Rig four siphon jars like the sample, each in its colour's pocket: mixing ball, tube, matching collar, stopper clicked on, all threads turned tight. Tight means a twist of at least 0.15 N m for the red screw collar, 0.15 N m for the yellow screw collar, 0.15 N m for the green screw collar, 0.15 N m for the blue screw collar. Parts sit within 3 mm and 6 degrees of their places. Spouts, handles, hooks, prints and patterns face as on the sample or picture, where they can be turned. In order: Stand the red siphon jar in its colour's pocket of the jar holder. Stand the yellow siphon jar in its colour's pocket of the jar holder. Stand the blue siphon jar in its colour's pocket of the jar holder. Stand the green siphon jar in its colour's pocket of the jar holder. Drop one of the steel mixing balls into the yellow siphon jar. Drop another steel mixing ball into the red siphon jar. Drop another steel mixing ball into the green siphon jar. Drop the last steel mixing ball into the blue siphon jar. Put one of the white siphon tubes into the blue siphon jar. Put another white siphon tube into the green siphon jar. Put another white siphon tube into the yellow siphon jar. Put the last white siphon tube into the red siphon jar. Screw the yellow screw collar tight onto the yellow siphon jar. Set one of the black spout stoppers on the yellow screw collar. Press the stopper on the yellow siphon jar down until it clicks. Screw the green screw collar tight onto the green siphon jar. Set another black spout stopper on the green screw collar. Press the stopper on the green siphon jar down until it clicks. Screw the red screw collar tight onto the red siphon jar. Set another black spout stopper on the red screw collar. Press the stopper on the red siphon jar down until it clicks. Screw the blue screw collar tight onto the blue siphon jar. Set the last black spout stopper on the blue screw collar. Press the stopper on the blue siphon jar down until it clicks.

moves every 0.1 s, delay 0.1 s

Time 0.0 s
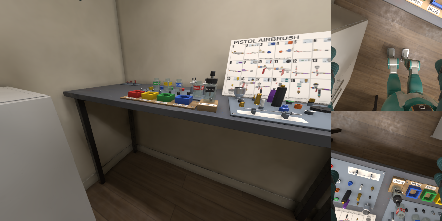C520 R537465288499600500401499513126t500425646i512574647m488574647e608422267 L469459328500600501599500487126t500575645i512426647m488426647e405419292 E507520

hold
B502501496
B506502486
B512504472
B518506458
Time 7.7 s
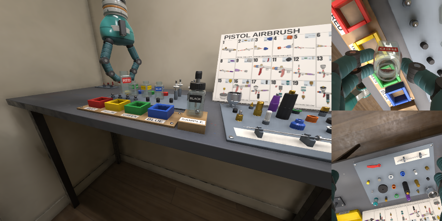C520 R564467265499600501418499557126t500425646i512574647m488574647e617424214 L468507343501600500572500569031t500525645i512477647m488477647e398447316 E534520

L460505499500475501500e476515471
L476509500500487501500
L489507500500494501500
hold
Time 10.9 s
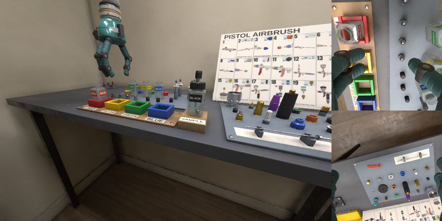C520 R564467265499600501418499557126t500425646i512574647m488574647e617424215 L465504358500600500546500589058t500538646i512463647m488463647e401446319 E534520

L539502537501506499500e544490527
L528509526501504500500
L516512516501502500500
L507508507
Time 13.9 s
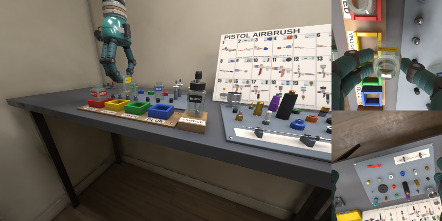C520 R564467265499600501418499557126t500425646i512574647m488574647e617424214 L469507343501600501541499591031t500524645i512476647m488476647e398447316 E534520

L496506489
L499502497
hold
hold
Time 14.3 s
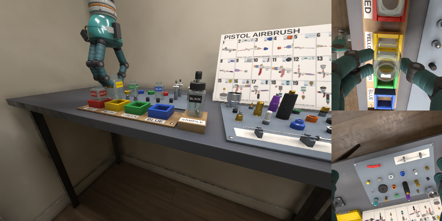C520 R564467265499600501418499557126t500425646i512574647m488574647e617424214 L466510336501600500539500592031t500524645i512476647m488476647e395448313 E534520

L500502501
L500506501500499501500
L500511501
L500515501
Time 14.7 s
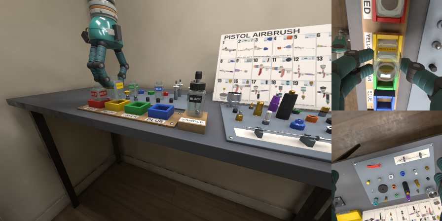C520 R564467265499600501418499557126t500425646i512574647m488574647e617424214 L466511337500600500538500592031t500524645i512476647m488476647e395448313 E534520

L500515500
L500512500
L500507500
hold
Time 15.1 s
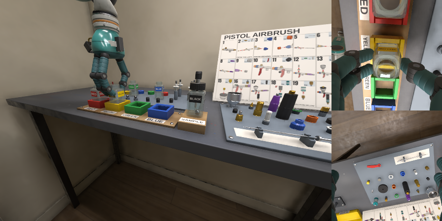C520 R564467265499600501418499557126t500425646i512574647m488574647e617424214 L466517337500600500538500592031t500524645i512476647m488476647e396448314 E534520

hold
Lt500492498i500507498m500507498
Lt500497499i500502499m500502499
L500499500t500501500i500499500m500499500
Lt500502500i500498500m500498500
Lt500503500i500497500m500497500
L500499500t500504500i500496500m500496500
L500491500t500511500i500489500m500489500
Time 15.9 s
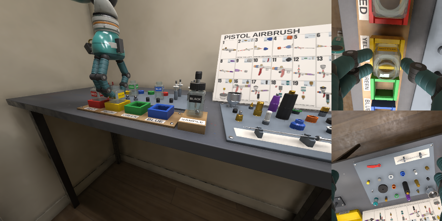C520 R564467265499600501418499557126t500425646i512574647m488574647e617424214 L466517337500600500538500592039t500528646i512472647m488473647e396448314 E534520

L500482501
L505476505500498499500
L511475511500496500500
L523481523500493500500i500499500
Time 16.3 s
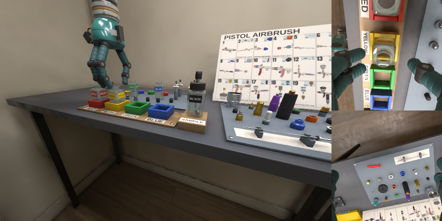C520 R564467265499600501418499557126t500425646i512574647m488574647e617424215 L468509338500600500536500593057t500537646i512464647m488464647e396447314 E534520

L535488534500490500500
L539495538500489500500
L540499539500488500500e545492529
L539502538500489500500
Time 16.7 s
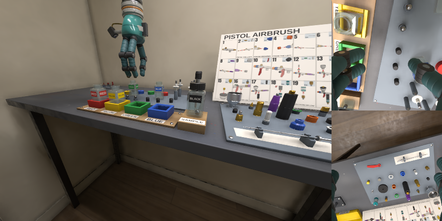C520 R564467265499600501418499557126t500425646i512574647m488574647e617424214 L483505353500600499522501598057t500538646i512463647m488463647e410444325 E534520

L537503536501490500500
L526508526501493500500
L515511515501497500500
L506508507
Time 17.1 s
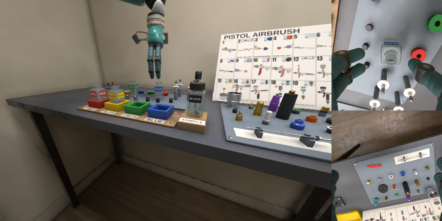C520 R564468265499600501418499557126t500425646i512574647m488574647e617424214 L497507366500600499509501600058t500538645i512463647m488463647e428443334 E534520

hold
hold
hold
L500512500t500495500i500505500m500505500
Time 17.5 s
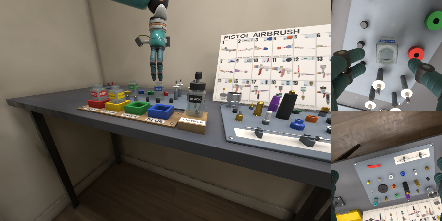C520 R564467265499600501418499557126t500425646i512574647m488574647e617424214 L498509367500600500509500600058t500538646i512463647m488463647e430444336 E534520

L500524500
L500523500500501500500t500495500i500505500m500505500
L500515500t500495500i500505500m500505500
L500507499t500495500i500505500m500505500
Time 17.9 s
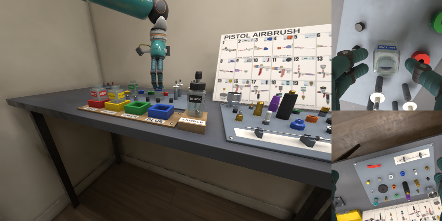C520 R564467265499600501418499557126t500425646i512574647m488574647e617424214 L498517367500600500510500600048t500533646i512468647m488468647e430446336 E534520

Lt500495500i500505500m500505500
L500500500t500495500i500505500m500505500
Lt500495500i500505500m500505500
Lt500495500i500505500m500505500
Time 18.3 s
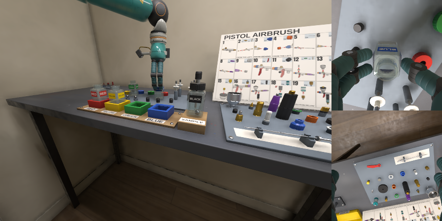C520 R564467265499600501418499557126t500425646i512574647m488574647e617424214 L498518367500600500510500600035t500526646i512474647m488474647e430447336 E534520

Lt500499500i500502500m500505500
Lt500497499i500503499m500502499
L500498499t500492497i500505498m500505498
L501489496500501500500t500488496i500508498m500507498
L501480490500503500500i500508498m500508498e497490496
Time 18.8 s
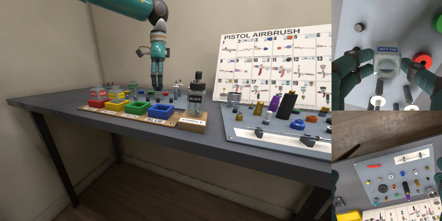C520 R564467265499600501418499557126t500425646i512574647m488574647e617424214 L498517366500600500510500599032t500525645i512476647m488476646e430447336 E534520

L502479472500506500500t500489497i500509498
L504482454500509500500
L505488444500511500500
L504494441500512500500
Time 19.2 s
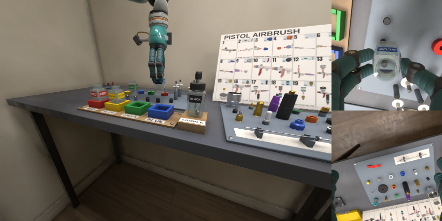C520 R564468265499600501418499557126t500425646i512574647m488574647e617424214 L499509351500600501521499598031t500524645i512476647m488476647e427443334 E534520

L504497441499512500500
L504499444499510500500e504494499
L504504458499507500500e507493500
L503509474499504500500e507498502
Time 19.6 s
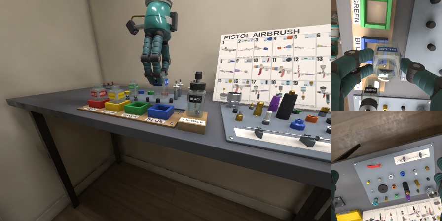C520 R564468265499600500418499557126t500425646i512574647m488574647e617425214 L501508326500600501537499593031t500524645i512476647m488476647e426441333 E534520

L501507488499502500500
hold
hold
hold
L500502500
